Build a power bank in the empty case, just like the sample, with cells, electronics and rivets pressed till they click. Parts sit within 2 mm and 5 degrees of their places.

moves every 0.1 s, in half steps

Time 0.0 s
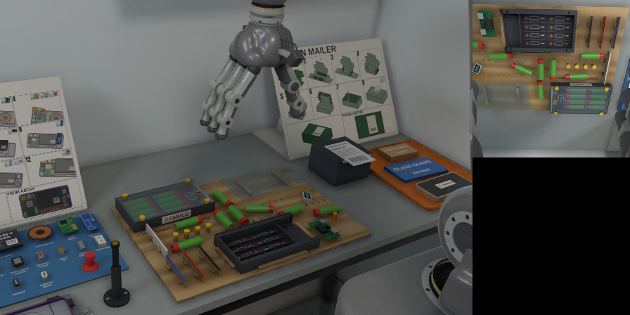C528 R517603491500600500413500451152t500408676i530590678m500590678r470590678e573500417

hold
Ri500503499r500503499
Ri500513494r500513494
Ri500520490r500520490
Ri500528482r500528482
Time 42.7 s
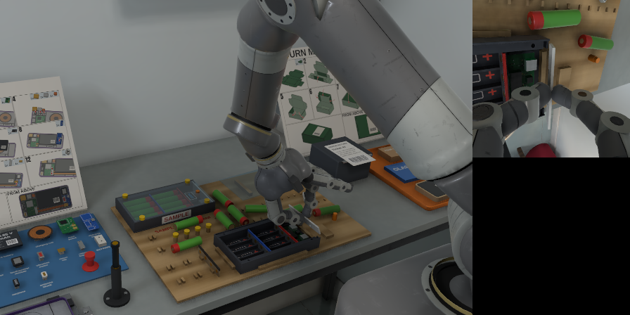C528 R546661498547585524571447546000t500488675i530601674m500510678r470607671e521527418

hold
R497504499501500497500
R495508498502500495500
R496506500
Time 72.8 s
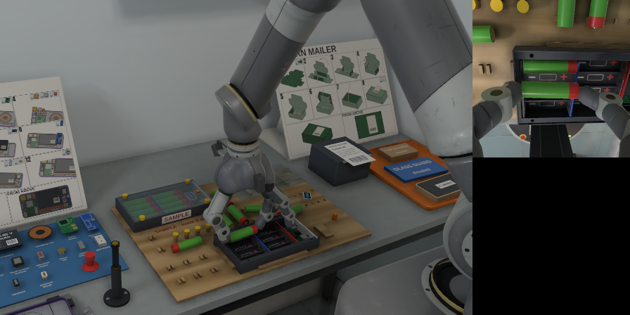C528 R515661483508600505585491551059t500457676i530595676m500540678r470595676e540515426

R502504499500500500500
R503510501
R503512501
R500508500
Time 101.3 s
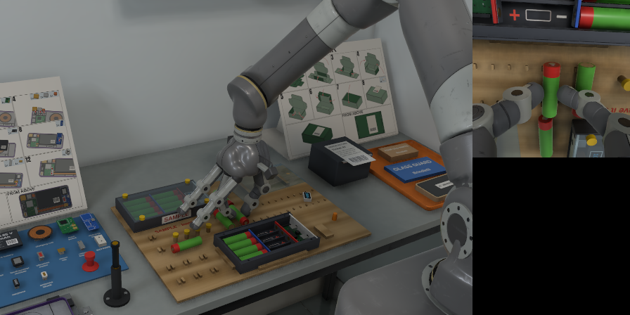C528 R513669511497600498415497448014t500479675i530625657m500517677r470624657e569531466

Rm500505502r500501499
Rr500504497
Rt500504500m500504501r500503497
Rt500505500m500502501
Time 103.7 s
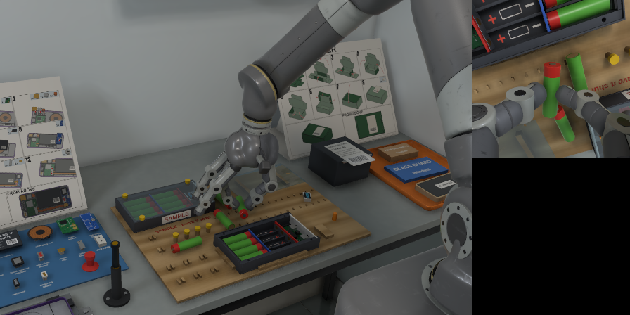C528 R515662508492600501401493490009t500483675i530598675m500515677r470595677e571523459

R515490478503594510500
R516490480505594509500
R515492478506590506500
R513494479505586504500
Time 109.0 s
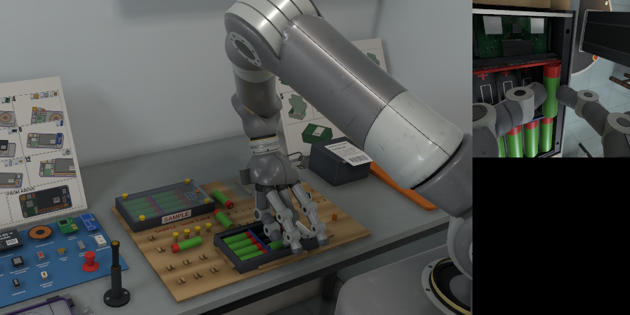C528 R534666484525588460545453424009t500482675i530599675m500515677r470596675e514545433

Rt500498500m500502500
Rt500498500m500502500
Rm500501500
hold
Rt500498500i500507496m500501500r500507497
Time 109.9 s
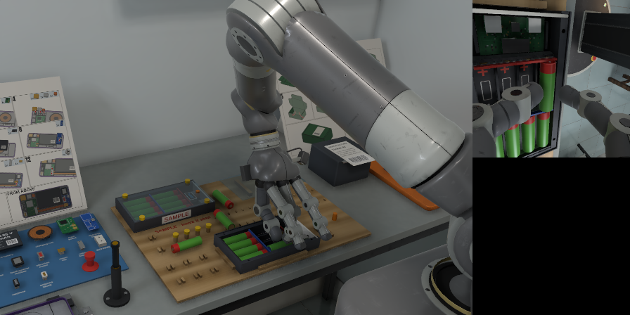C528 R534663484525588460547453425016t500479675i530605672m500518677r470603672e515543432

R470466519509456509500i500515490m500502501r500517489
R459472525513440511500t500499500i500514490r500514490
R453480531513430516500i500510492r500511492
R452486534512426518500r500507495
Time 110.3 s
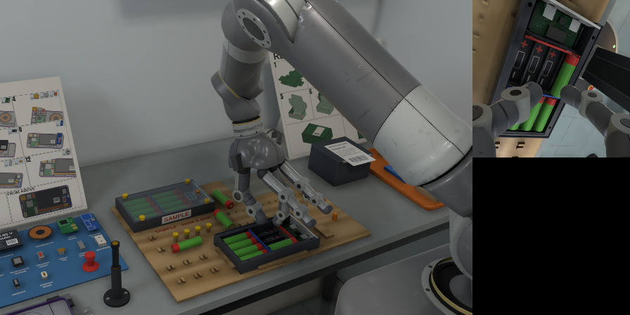C528 R526657490530593480578464449019t500478675i530621660m500520678r470620661e517535424

R453492535511426519500i500503497
R453496535507426521500i500503497r500501499
R455498534503426521500i500504496r500501499
R456502536499428523500r500502498
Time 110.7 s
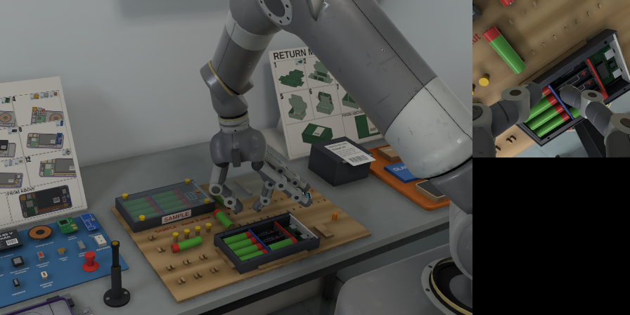C528 R515656498520598500598480501019t500478675i530621660m500520678r470623659e523528423

R458504535497430523500
R465506531496440518500
R472508525496454514500r500503497
R481508515497470511500
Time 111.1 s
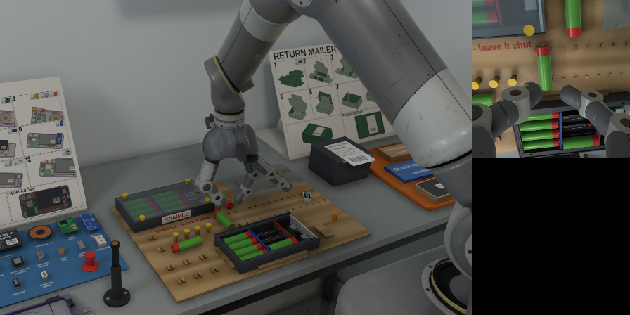C528 R507657505506600502589493545019t500478675i530621660m500520678r470622659e530526432

R491508508498484505500
R495506503499494503500
R498506501
hold
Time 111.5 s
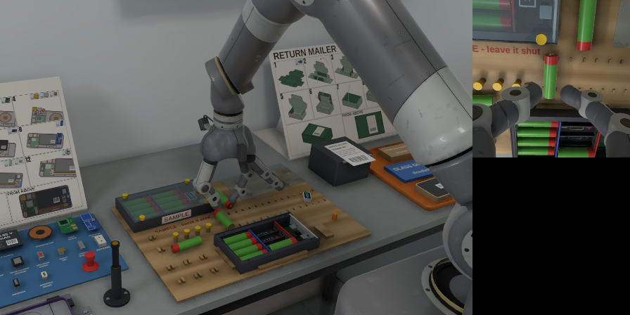C528 R505659506503600502585496552019t500478675i530621660m500520678r470622659e531526434

hold
hold
R502514499
R502530499
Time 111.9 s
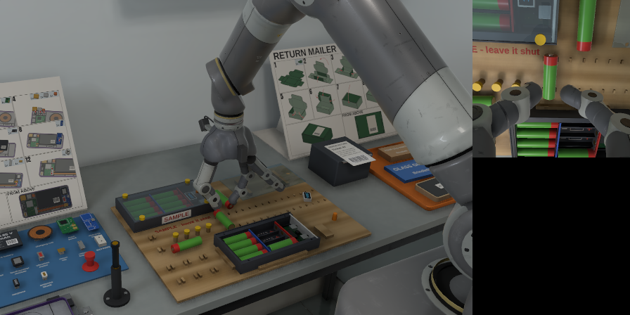C528 R505659506503600502585496552019t500478675i530622660m500520678r470622659e530527435

R500540500
R500540500
R500532500
R500520500
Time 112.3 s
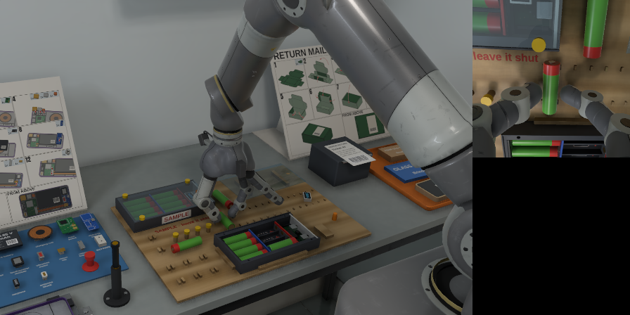C528 R505669506503600502585496552019t500478675i530622660m500520678r470622659e528531438

R500508500
hold
hold
Rt500504500i500503497m500495500r500502498
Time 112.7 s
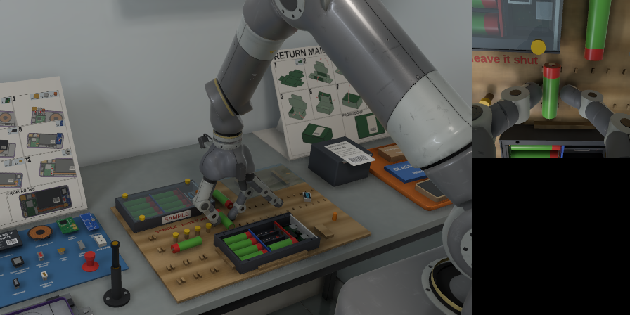C528 R505670506503600502585496552019t500478675i530622660m500520678r470622659e528532438

hold
Rm500495500
Rt500499500m500499499
Rt500505498i500502498m500490496r500502498
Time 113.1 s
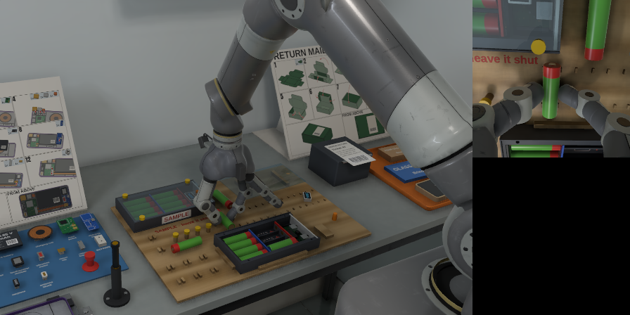C528 R505670506503600502585496552014t500480676i530621661m500517678r470621660e528532438

Rt500511496i500499501m500482492r500498502
Rt500515494i500495504m500477490r500494505
Ri500493506r500492506
Rt500514494i500492506r500492506
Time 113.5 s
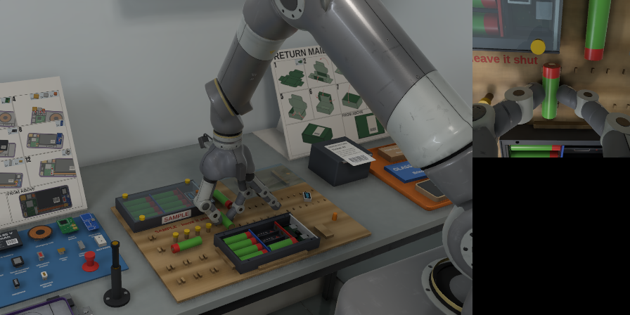C528 R505670506503600502585496552010t500481675i530615665m500515677r470614666e528532438

Ri500493505r500493505
Rr500493504
Ri500499501r500494504
Rr500495503
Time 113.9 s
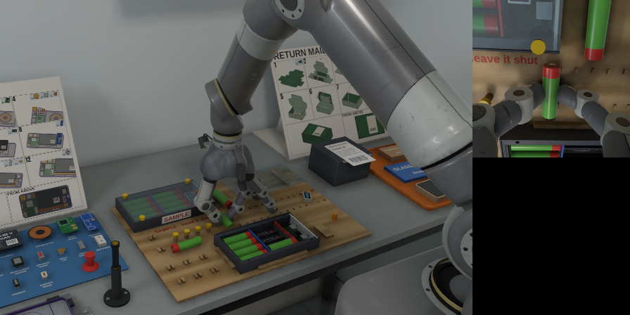C528 R505670506503600502585496552010t500481675i530607671m500515677r470607671e528532438

Ri500501499r500494503
Rr500496502
Rr500496502
Ri500497502r500496502
R502490499
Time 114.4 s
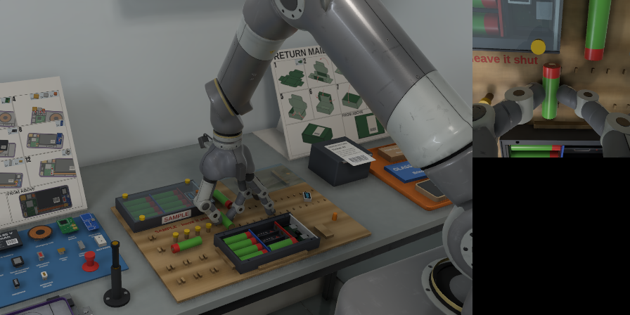C528 R505670506503600502585496552010t500481675i530607670m500515677r470601674e528532438

R502474499500502500500
R511466491502520495500r500497501
R526466481501546486500
R535474473500566479500
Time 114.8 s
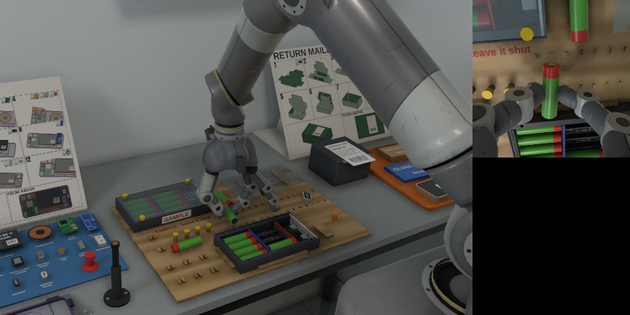C528 R508663504508600501593492536010t500481675i530604672m500515677r470596676e526529432

R543482471498578476500i500501499r500498501
R549488468494582473500
R550492470490584474500
R548496471486584476500i500498501
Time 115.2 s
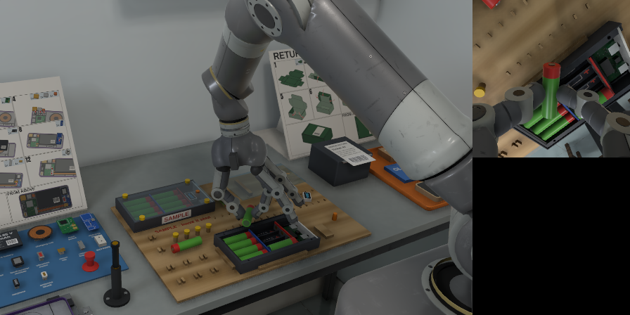C528 R519660497523596488594474477010t500481675i530605672m500515677r470595676e519534428

R552498471481584478500i500496502
R550500474481578483500
R545504477482568487500
R533508481484552493500i500497502
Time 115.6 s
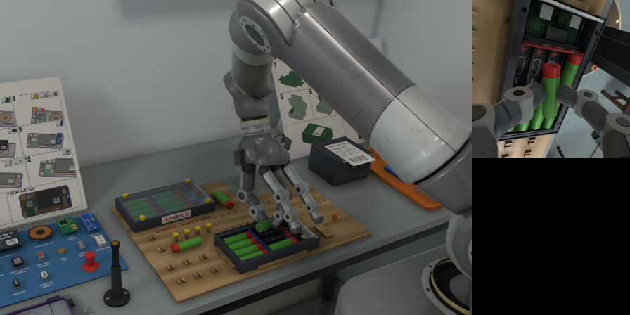C528 R528659491522591465567460437010t500481675i530602673m500515677r470595677e518541435

R521510488489532497500
R510508494495516498500
R503506498i500500499
R502504499
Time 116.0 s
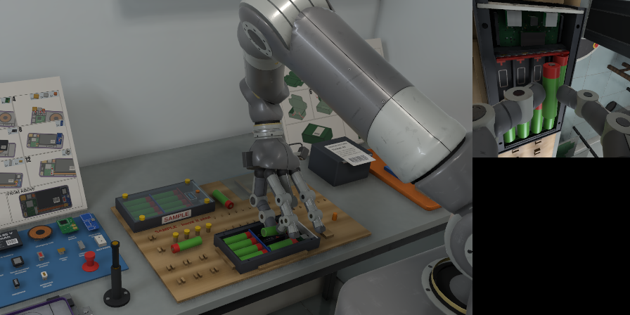C528 R532661488515588455550454427010t500481675i530599675m500515677r470595677e519543439

hold
Rt500514494i500496501
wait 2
R500504500
R501508502
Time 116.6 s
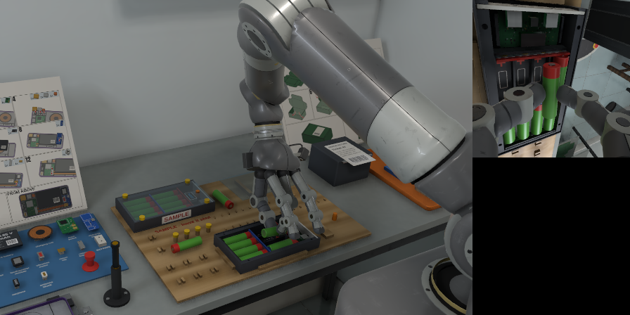C528 R532662488515588455551454427010t500482675i530595675m500515677r470595677e519544440

R501510502499498498500
R500508500
R503504501502500499500
R505502504
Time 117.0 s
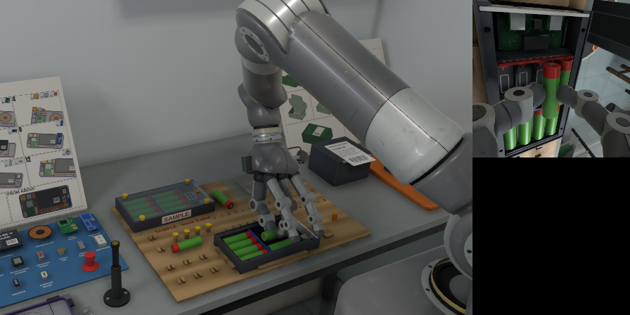C528 R532664488516588454551453428010t500482675i530595675m500515677r470595677e518545440

R503504501503500494500
R499506498507500487500
R494506497508500486500
R495506498508500489500e485506481
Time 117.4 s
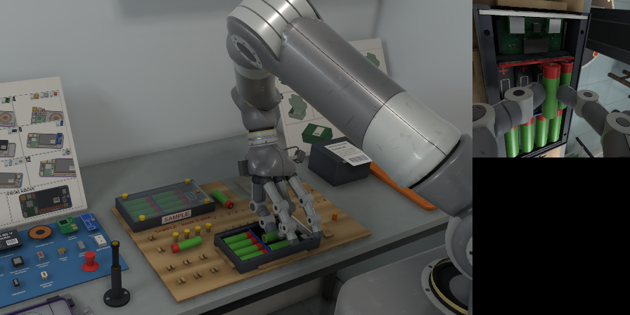C528 R532665489522588458548453426010t500482675i530595675m500515677r470595677e515547437

R497504499506500494500
R500502500
hold
hold
Rt500507497m500489496
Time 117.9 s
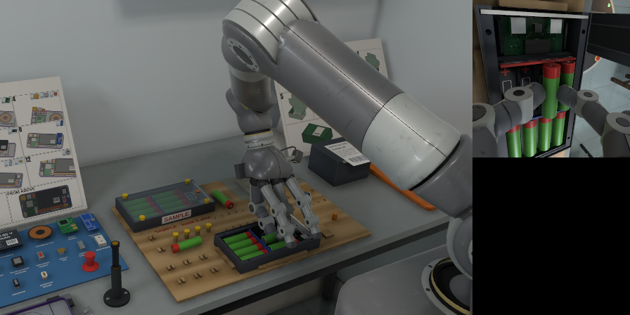C528 R532666489525589461546454424010t500482675i530595675m500515677r470595677e514547435

Rt500501500m500499500
Rt500498500m500501500
R500498500
R502492499
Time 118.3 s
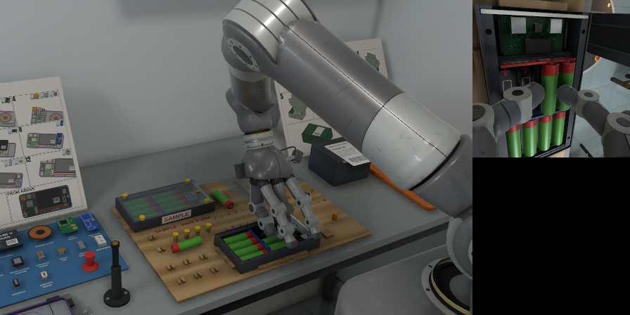C528 R532666489525589461546453424012t500480675i530595675m500516678r470595677e514547435

R502482499i500512494m500502500r500512493
R500476500i500520489m500503500r500519490
R500480500t500499501i500517490r500524485
R500486500499500498500i500515490r500517488
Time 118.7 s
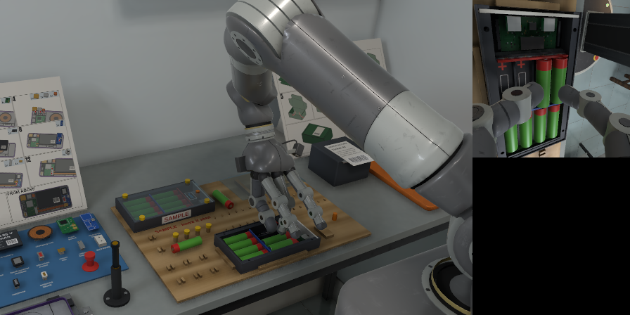C528 R532662488525589461546454424015t500480675i530609669m500518678r470609669e515544434

R500492500i500511491r500510491
R500496500i500509493r500509492
Ri500506495r500510492
hold
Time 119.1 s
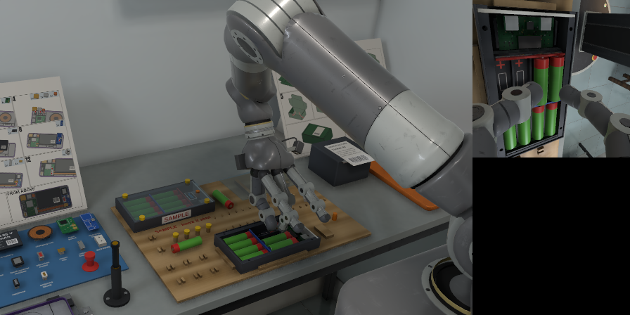C528 R532660488525588460546453424017t500479676i530623658m500519678r470621661e515544434

Rr500504496
Ri500501499
R497496506501500502500t500491500m500509501
R491488517504498503500t500483500m500517501
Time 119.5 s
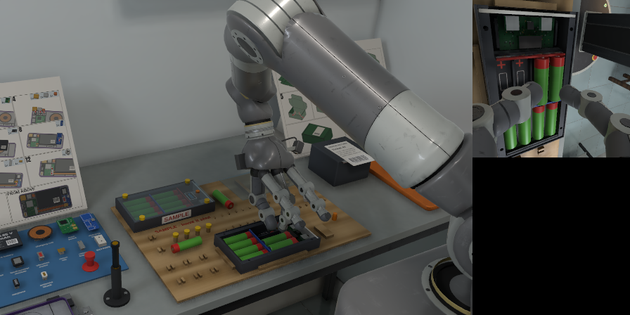C528 R532660489525588461546453424019t500478676i530624657m500520678r470625657e515544434

R476482534510498506500t500476500m500524501
R458482556516498512500t500480500m500520500
R447486573519498514500
R443490582522496515500
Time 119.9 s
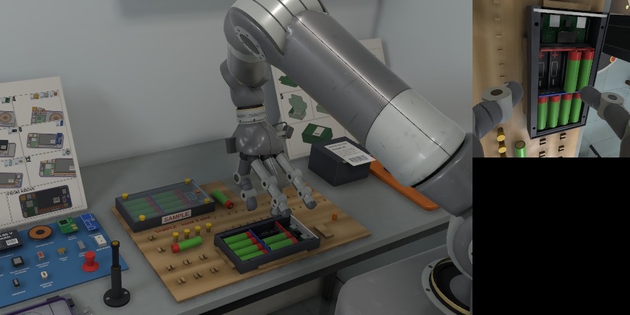C528 R525657498520593469550463421062t500457676i530624657m500542679r470625657e516543435

R439494587525496516500
R439498587525496516500
R445504579522496515500
R454506565519498514500
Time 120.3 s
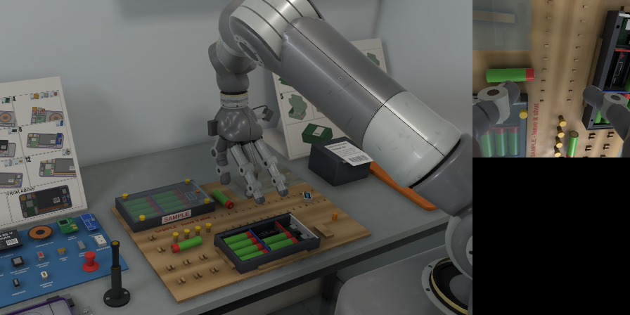C528 R510656520509599487556484418069t500453676i530624657m500546678r470625657e516547439

R466508546516498512500
R481510527
R491508512505500504500
R497506504
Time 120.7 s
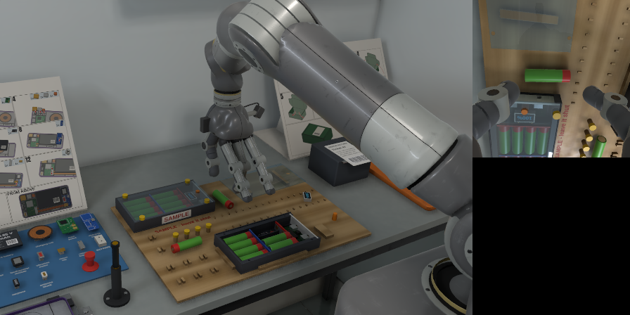C528 R505658527504600494557493418069t500453676i530624657m500546678r470625657e516550441

R500504500
hold
hold
hold
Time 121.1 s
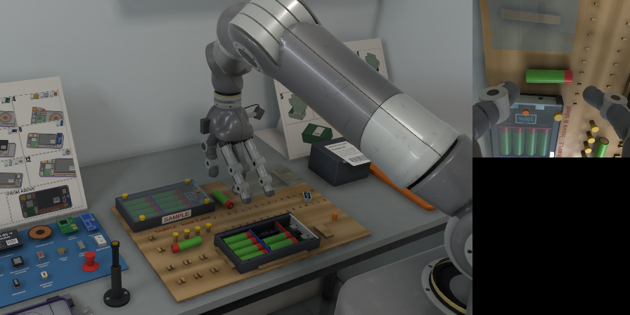C528 R505658527503600495557494418069t500453676i530624657m500546678r470625657e516550441

R499514498
R499530498
R499540498
R500540500
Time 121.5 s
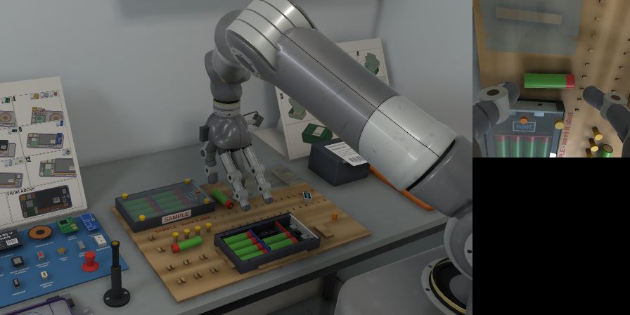C528 R505663527504600495557494418069t500453676i530624657m500546678r470625657e515552442

R502530499
R500520500
R500508500
hold
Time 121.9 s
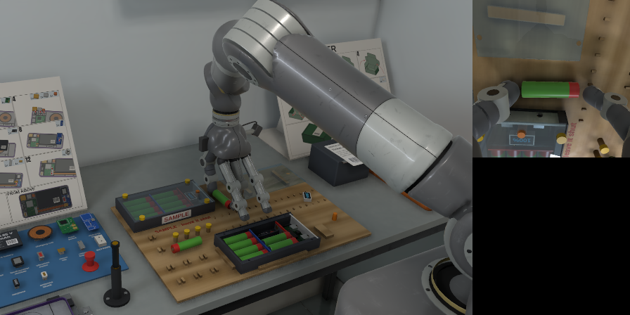C528 R504669527503600495557494418069t500453676i530624657m500546678r470625657e514555443

hold
hold
Rt500505500m500495500
hold
Rt500505500m500495500
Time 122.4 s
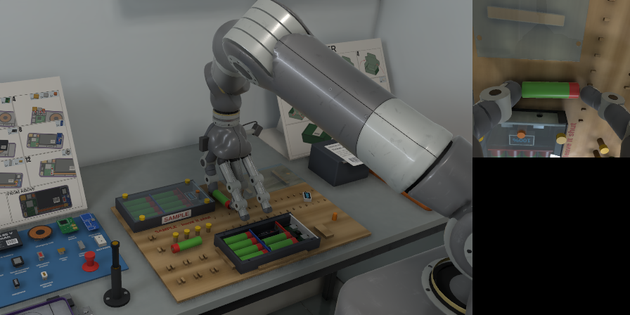C528 R505669527503600495557494418064t500455676i530624657m500543678r470625657e514555443

Rt500505500m500495500
Rt500504499i500499502m500493499r500498502
Rt500508498i500495504m500486497r500494505
Rt500512497i500493506m500481495r500493506
Ri500492506r500492506
R500490500500498500500t500513498i500492506m500481496r500492506
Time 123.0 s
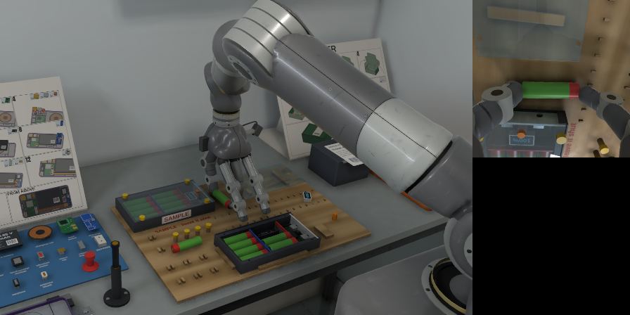C528 R505669527503600495557494418059t500458676i530619661m500540678r470619661e514555443

R501474497i500492506r500492506
R510466485500482500500i500492505r500492505
R524466468499454498500i500492505r500492505
R534472454498434497500i500492505r500492505
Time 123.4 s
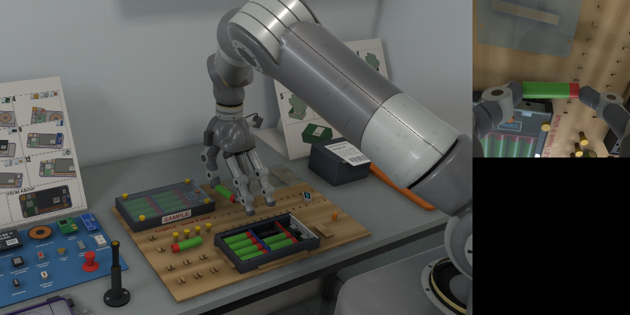C528 R506663525504600496566494425059t500458676i530610668m500540678r470609668e516548440

R539478446498424497500i500492505r500492505
R541486443498420497500i500492505r500492505
R541490443498420497500i500491504r500492504
R540492441497420495500
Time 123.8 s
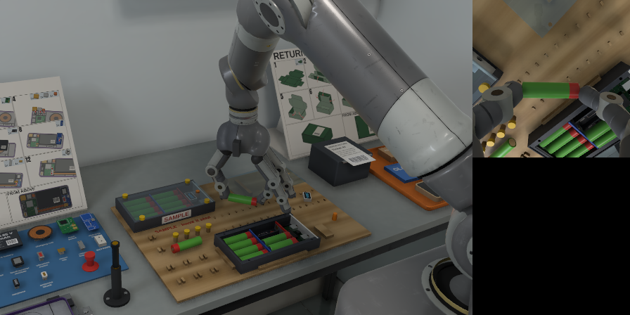C528 R515659513508600499596492475059t500458676i530601673m500540678r470600674e523532432

R540496441499420494500
R540500445500424496500i500498501r500497501
R535502453501436497500
R527504467501452497500
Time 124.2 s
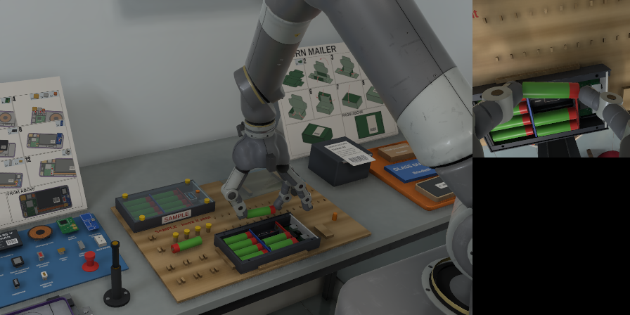C528 R524659500510599504593489534059t500458676i530595676m500540678r470595676e532521427

R516506480499472498500
R506508490499486498500
R503506496499496498500
R501504497
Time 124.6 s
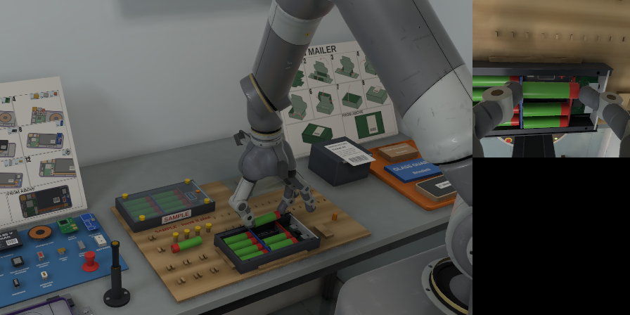C528 R527660496510599507584488552059t500458676i530594676m500540678r470594676e534519426

hold
hold
hold
R498504501
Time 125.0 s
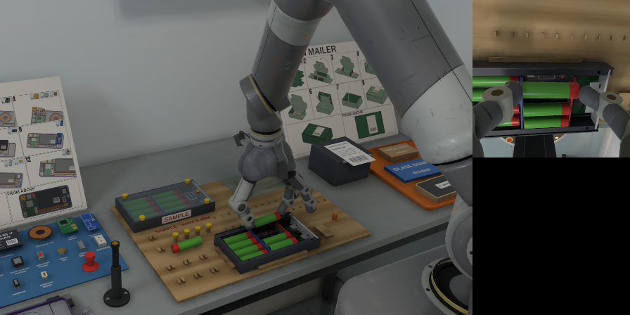C528 R527661496511599506585488552059t500458676i530594676m500540678r470594676e534519426

R498510501502502499500
R498512501503502496500
R500510500
R497506499
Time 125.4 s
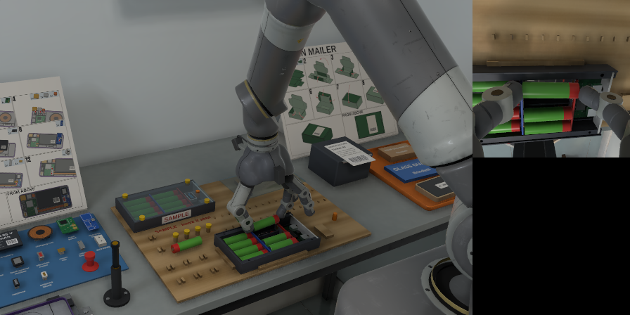C528 R527663496512599507585486551059t500458676i530594676m500540678r470594676e532521426

R497502499499500503500
R502506499492500514500e524496526
R506510503484500525500e540494547
R506506503488500520500e529496536
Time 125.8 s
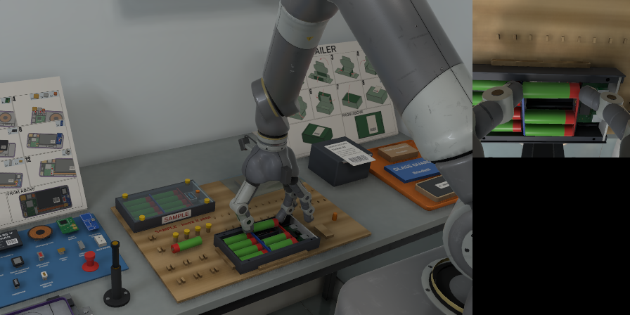C528 R527665497501600500586499551059t500458676i530594676m500541678r470594676e536521432

hold
hold
R500500500
Rt500509498m500485497
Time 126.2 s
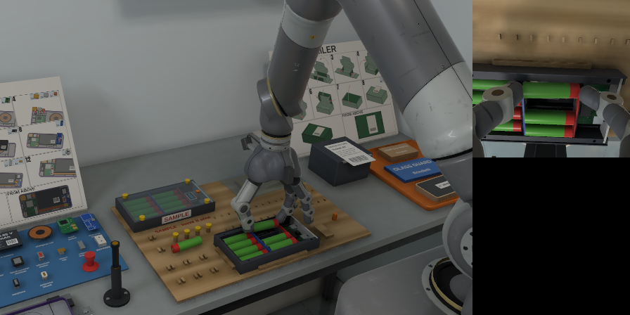C528 R527665496499600500586501551059t500458676i530594676m500541678r470594676e537520433

Rt500503499m500495499
Rt500499500m500501500
Rt500498500m500502500
Rt500497500m500503500
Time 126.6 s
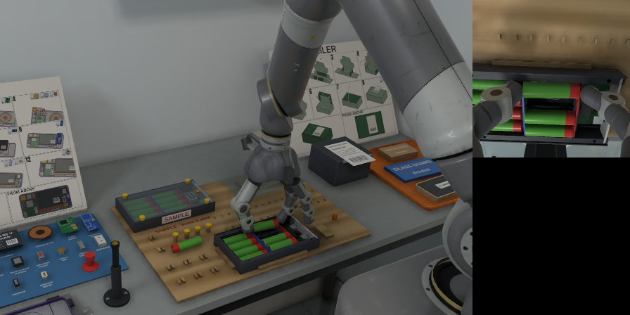C528 R527665496499600500586501551063t500457676i530594676m500543678r470594676e537520433

Rt500496500m500503500
Rt500496500i500509496r500509496
Ri500519490r500517491
Ri500520489r500517491
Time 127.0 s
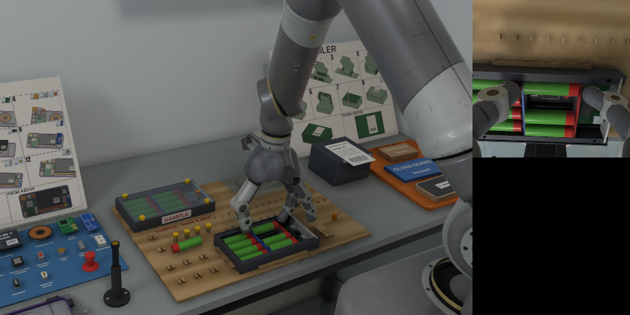C528 R527665496499600500586501551068t500454676i530602673m500545678r470602673e537520433

R500498500i500518488r500516490
R500496500498498501500i500513490r500515489
R497484499498496501500i500509492r500512491
R495474498500488500500r500508493
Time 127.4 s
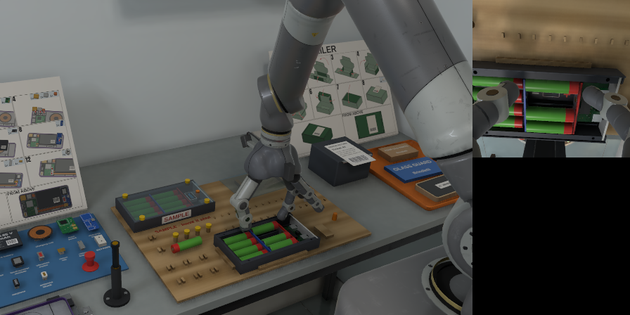C528 R527663496499600499585502552070t500452676i530621660m500546678r470621660e538519433

R483474494502462499500i500503497
R471480489502434499500r500502498
R463486487500416500500r500504496
R460488486500410500500
